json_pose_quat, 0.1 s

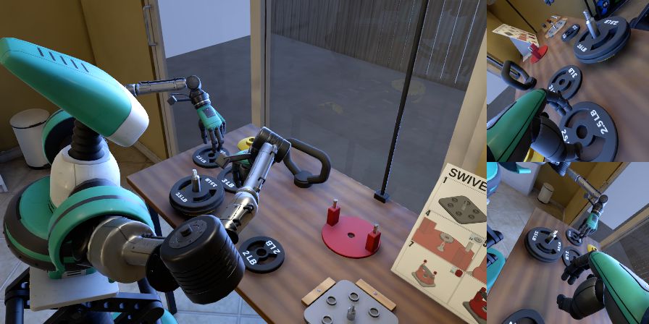R 430 -102 184, -1 6 -100, 4 100 6, 24, tips 15 27 124, 23 66 125, 6 67 125, -10 40 66, -21 39 59. L 490 321 60, 1 0 -100, -22 98 -1, 56, tips 15 -12 124, 24 -82 125, 6 -82 126, -10 -41 66, -21 -39 60. Base. Camera 113 -829 803, 33 76 -56, 91 -42 -3
{"right": {"position": [0.430, -0.102, 0.184], "rotation": [0.004, -0.017, -0.999, -0.031], "gripper": 0.024, "thumb": [0.015, 0.027, 0.124], "index": [0.023, 0.066, 0.125], "middle": [0.006, 0.067, 0.125], "ring": [-0.010, 0.040, 0.066], "little": [-0.021, 0.039, 0.059]}, "left": {"position": [0.490, 0.321, 0.060], "rotation": [0.003, -0.109, 0.994, -0.003], "gripper": 0.056, "thumb": [0.015, -0.012, 0.124], "index": [0.024, -0.082, 0.125], "middle": [0.006, -0.082, 0.126], "ring": [-0.010, -0.041, 0.066], "little": [-0.021, -0.039, 0.060]}, "base": [0.000, 0.000, 0.000]}

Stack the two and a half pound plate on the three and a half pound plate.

{"right": {"position": [0.430, -0.103, 0.184], "middle": [0.006, 0.066, 0.125], "ring": [-0.010, 0.040, 0.065]}, "left": {"position": [0.490, 0.325, 0.041], "rotation": [0.003, -0.117, 0.993, 0.002], "thumb": [0.015, -0.011, 0.124], "little": [-0.021, -0.040, 0.060]}}
